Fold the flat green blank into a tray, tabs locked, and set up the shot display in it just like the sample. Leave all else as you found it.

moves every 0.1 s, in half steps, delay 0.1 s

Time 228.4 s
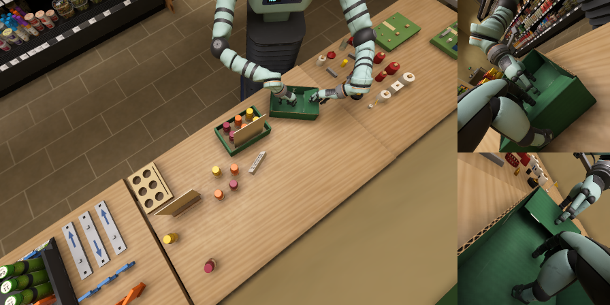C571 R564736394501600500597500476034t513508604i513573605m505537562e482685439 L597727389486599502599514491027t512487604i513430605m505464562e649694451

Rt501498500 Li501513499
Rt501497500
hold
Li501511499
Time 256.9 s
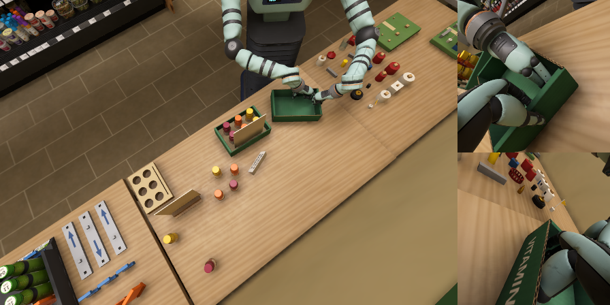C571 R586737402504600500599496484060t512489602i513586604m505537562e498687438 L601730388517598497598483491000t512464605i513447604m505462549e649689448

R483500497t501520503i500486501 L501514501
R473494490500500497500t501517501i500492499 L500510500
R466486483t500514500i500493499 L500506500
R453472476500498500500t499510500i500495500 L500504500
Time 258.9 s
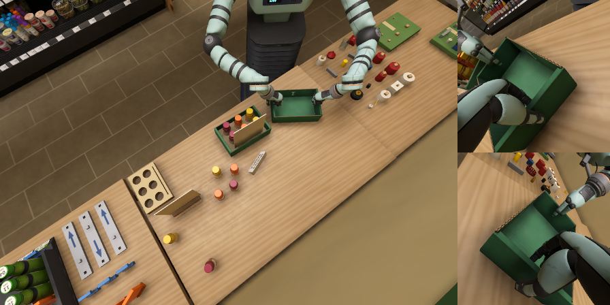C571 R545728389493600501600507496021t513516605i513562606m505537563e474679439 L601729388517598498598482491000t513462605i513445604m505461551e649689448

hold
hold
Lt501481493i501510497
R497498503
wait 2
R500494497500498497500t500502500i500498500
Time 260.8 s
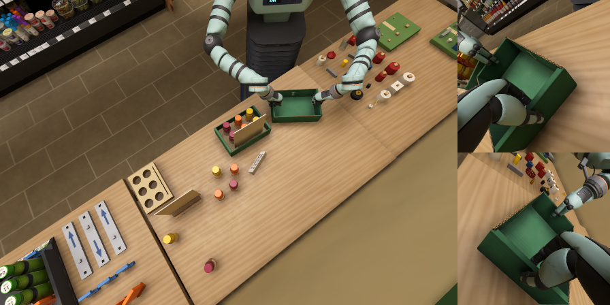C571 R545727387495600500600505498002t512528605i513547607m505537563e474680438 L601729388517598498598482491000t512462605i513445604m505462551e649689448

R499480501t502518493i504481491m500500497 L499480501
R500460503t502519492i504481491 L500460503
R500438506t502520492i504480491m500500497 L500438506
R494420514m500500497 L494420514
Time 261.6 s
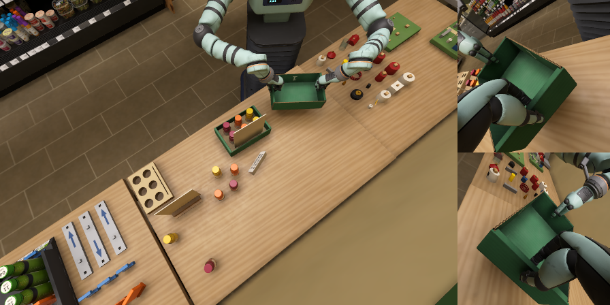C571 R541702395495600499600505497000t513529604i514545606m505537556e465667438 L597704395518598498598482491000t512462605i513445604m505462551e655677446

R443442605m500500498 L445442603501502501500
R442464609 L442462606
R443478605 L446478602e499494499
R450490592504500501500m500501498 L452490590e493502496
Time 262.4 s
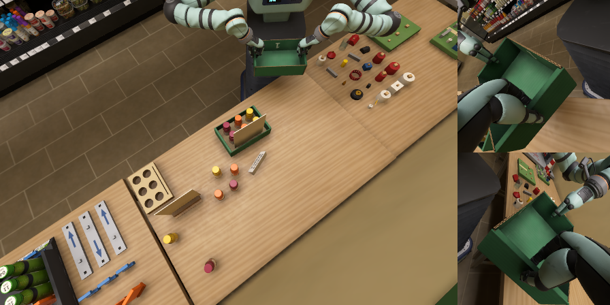C571 R522691431495600500600505496000t513529604i514545606m505538553e436654461 L578693431518598498598482489000t512461605i513444604m505461551e658671446

hold
R500498503
hold
hold
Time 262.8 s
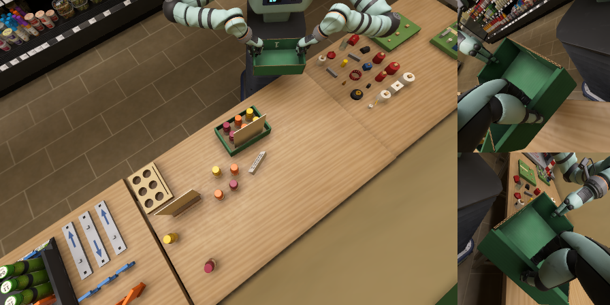C571 R521691432495600500600505496000t513529604i514545606m506538553e435654462 L577693431517598499598483489000t512462605i513444604m505461552e657671446

hold
L501496504t500481492i503514495
hold
hold
hold
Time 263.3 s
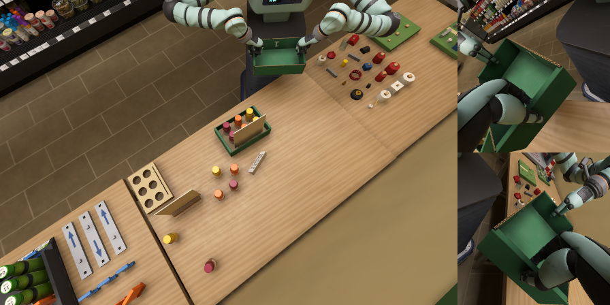C571 R521691432495600500600505496000t513529604i514545606m506538553e435654462 L577693432517598499598483489000t512461605i514444604m505461551e657671446

hold
B501497501
B503493503
B505488506
L496498501 B506483508
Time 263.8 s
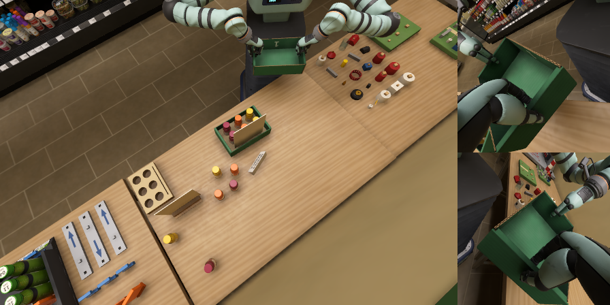C571 R521691432495600500600505497000t513529604i514545606m506538553e434654461 L577693432517599499598483490000t512461605i514444604m505461551e656671446

B508477510
B510472512
L496496501 B512468514
B514464516
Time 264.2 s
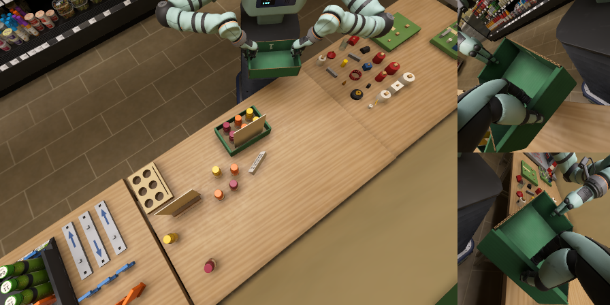C571 R514691427495600500600505500000t513529604i514545606m506538553e426654454 L570693429517599499598483493000t512461605i514444604m505461551e649671445

B516460518
B517456519
B518452521
B520448523
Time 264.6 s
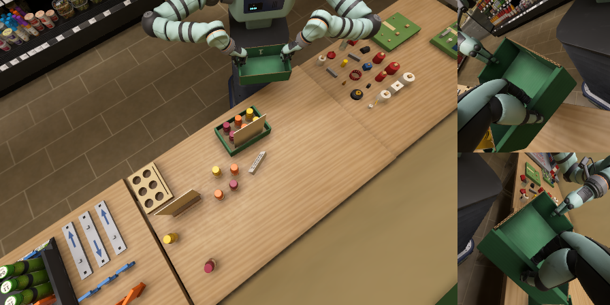C571 R502691418495600500600505505000t513529604i514545606m506538553e413654440 L558693422517599500598483498000t512461605i514444604m505461551e636671443

B521445525
B522442526
B524439527
B525437528
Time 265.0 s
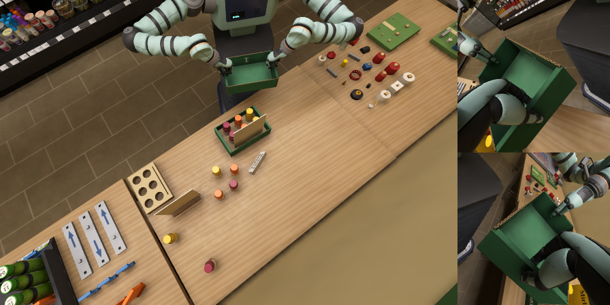C571 R486691404495600499599505513000t513529604i514545606m506538553e396654420 L541693413517598501598483505000t512461605i514444604m505461551e618671440

B525436528
B526434529
B526433530
B526433530
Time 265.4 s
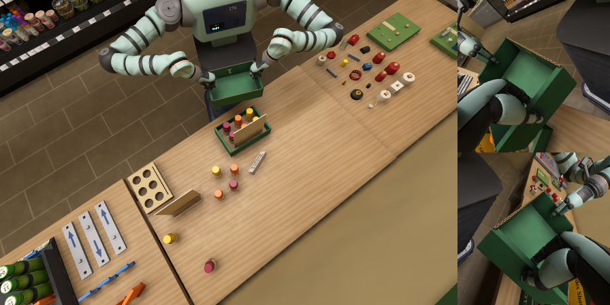C571 R468691387495600499598505521000t513529604i514545606m506538553e378654395 L523693401517598503598483514000t512461605i514444604m505461551e597671434

B527432530
B527432531
B527433531
B526433530
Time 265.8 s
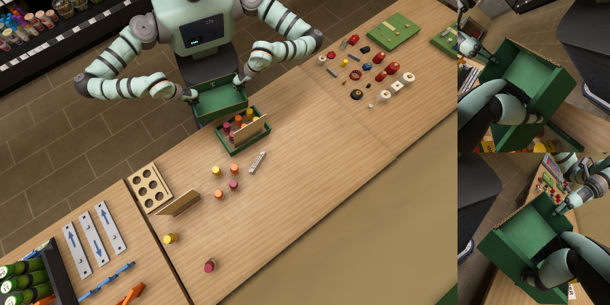C571 R452691367495600499595505530000t513529604i514545606m505538553e361654366 L505693386517598505596483523000t512461605i514444604m505461551e576671426

B526434529
B525436528
B524438528
B523440527
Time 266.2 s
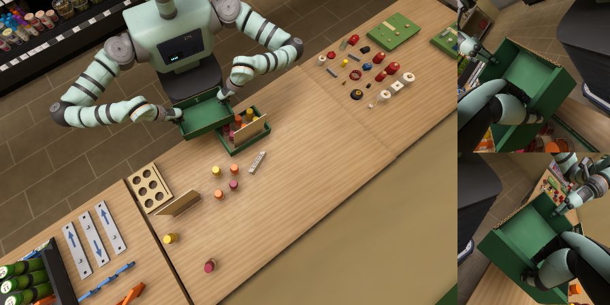C571 R437691346496600498592505539000t513529604i514545606m506538553e347654337 L488693370516598506593482531000t512461605i514444604m505461551e555671416

B523443525
B521446524
B520449523
B518452521
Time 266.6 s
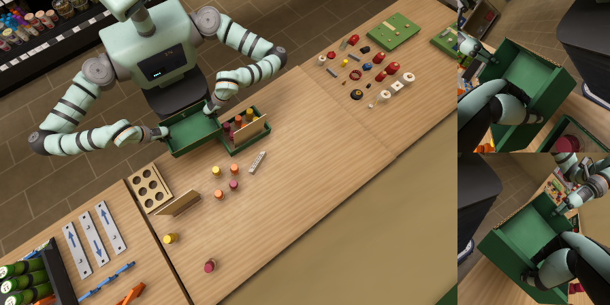C571 R427691327496600498589505546000t513529604i514545606m506538553e337654311 L476693354516598507590482539000t512461605i514444604m505461551e539671406

B517456519
B515460518
B514465516
B512469514
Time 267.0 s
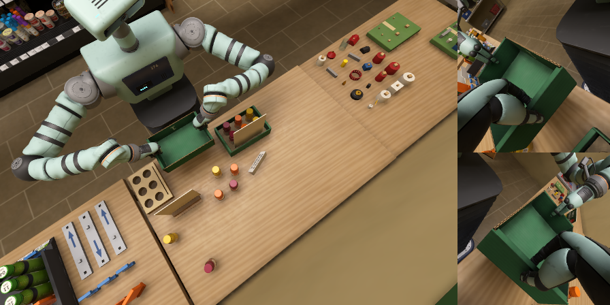C571 R419691311496600498586505551000t513529604i514545606m506538553e331654290 L466693342516598508588482544000t512461605i514444604m505461551e526671397

B510473512
B508478510
B506484507
B504489505
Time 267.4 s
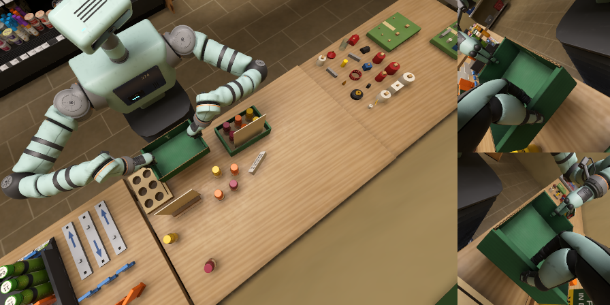C571 R415691301496600498584505555000t513529604i514545606m506538553e328654277 L462693334515598509586482548000t512461605i514444604m505461551e519671392

B502493503
hold
hold
hold
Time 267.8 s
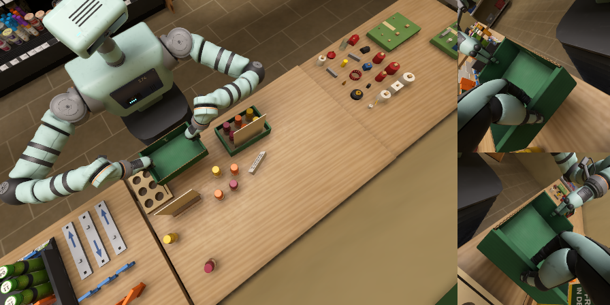C571 R414691299496600498583505556000t513529604i514545606m506538553e327654273 L460693332515598509586482548000t512461605i514444604m505461551e517671390

hold
Lt500482493i502515495
hold
hold
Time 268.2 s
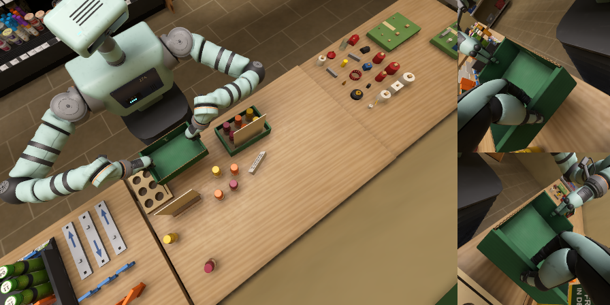C571 R415691299496600497583505555000t513529604i514545606m506538553e327654274 L460693332515598509586483548000t513462605i514444604m505461551e517671390

hold
R500518506 L500520506
R500544508 L500544508
R500570511 L501570510
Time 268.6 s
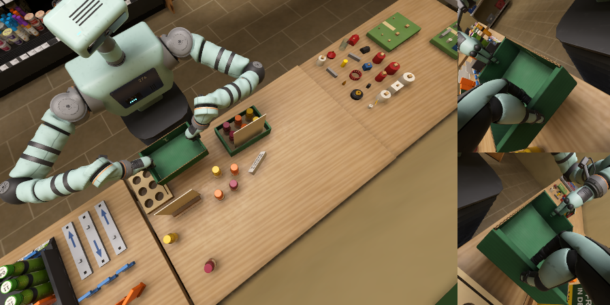C571 R415693300496600498583505555000t513529604i514545606m506538553e327655274 L460695332515598509586483548000t513462605i514444604m505461552e517672391

R501588513 L500588511
R500592511 L500594508e476576530
R499588507 L500588506e473574527
R499574504 L499574504
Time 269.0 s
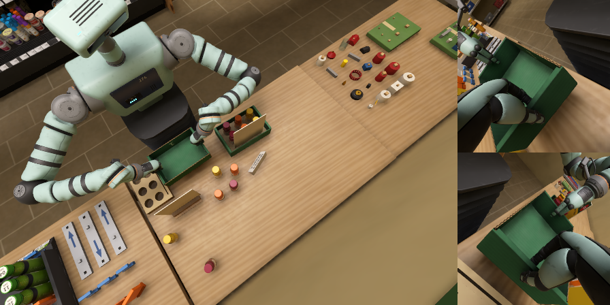C571 R415711301496600498583505555000t513529604i514545606m506538553e327666275 L461713334515598509586483548000t513462605i514445604m505461552e514686397

R499558501 L497558503
R499538501 L499538501
R499524501 L499524501
R500512503 L500514503
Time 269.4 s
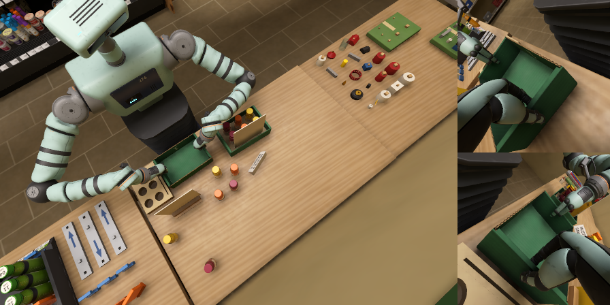C571 R415725302496600498583505555000t513529604i514545606m506538553e327675277 L461727334515598509586483548000t513462605i514445604m505461552e510696401

R500504503 L500506503
hold
hold
R500498500500502500500t501510497i502490496 Lt500490497i500507498m500500501
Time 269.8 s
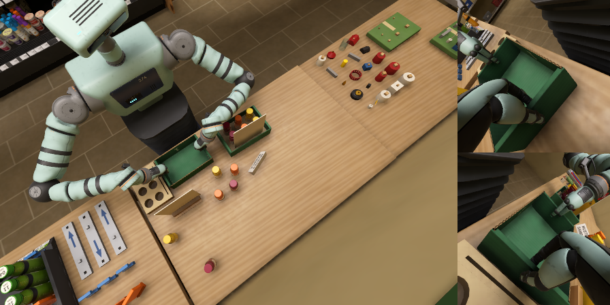C571 R415727302496600497583505555000t513529604i514545606m506538553e327676277 L461729334515598509586483548000t512462605i514445604m505461551e509697402

Rt499500500i500499500 L499496501t500499500i500500501
R499496501t500499500i500501500 Lt500501500i500499500
Rt500499500i500502500 Lt500501500i501499500
Rt500499499i500502499 Lt500502500i501498500
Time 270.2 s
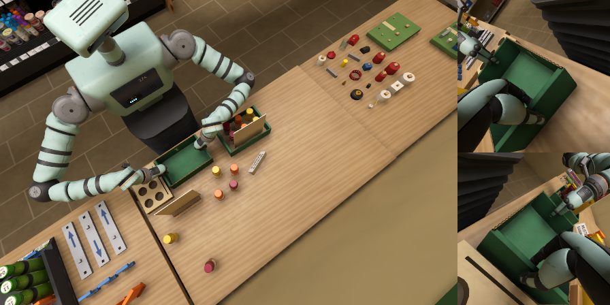C571 R415727302496600497584505555003t512527605i514547606m506538553e327676277 L461729334515598509586483548000t513464606i514443604m505461552e509697402

R500496503t500498500i499503500 L500494503t499503500i500497500
R500490503t500492500i499511499m500498503 L500490503t500513499i500489501m500500503
R499482501t500487500i499515499m500499503 L500482503t501517499i499484501m500502506
R497462500t500487500i499515500m500499506 L499464501t500520499m500501505
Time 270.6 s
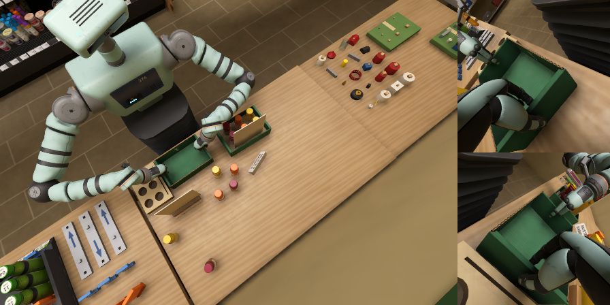C571 R415726302496600498584505555010t512522605i513553605m506537554e327676277 L461728334515598509586482548009t512470605i514436605m505462554e509696401

R492440494500498500500t500493500i500510500 L497442503i499494500m500500505
R460436469503496497500i500504500m500500505 L497412506i499500500m500500505e523448477
R432440446504496493500m500500504 L497388508t500503500i499502500e527430473
R429458443503496494500 L500380514500498500500i500504500
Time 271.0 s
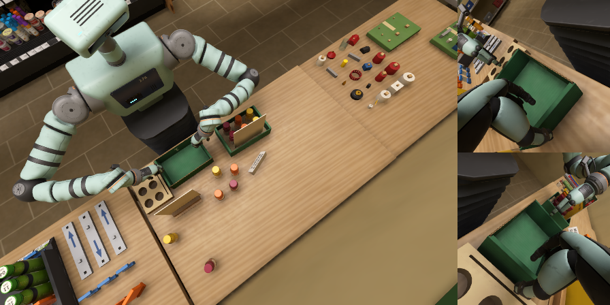C571 R409714297498600499583503556025t512513605i513565605m506536560e322667277 L461713335515598509586483548029t512487604i513427606m505463561e513688398

R444476455503496497500 L508386525500492503500i500504500
R470488476 L534408548499480504500i500504500
R492494494 L558432572497468506500i500504500e527444606
R500496503500500500500 L569450589497462506500i500504500e515452643
